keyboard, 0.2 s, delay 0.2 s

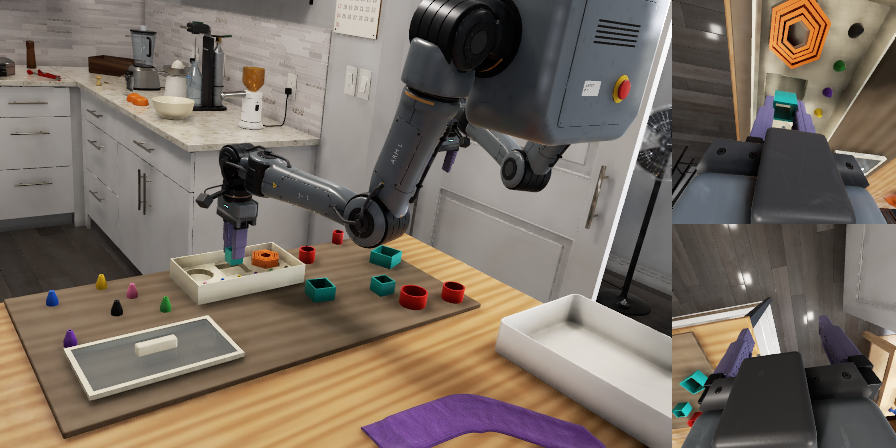R 349 424 1754, -9 98 19, 79 -5 61, 94. L -171 533 1236, 0 100 0, 60 0 -80, 29. Base. Camera 608, 4 34 94, 99 -11 0

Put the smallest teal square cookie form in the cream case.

L> f10 x5
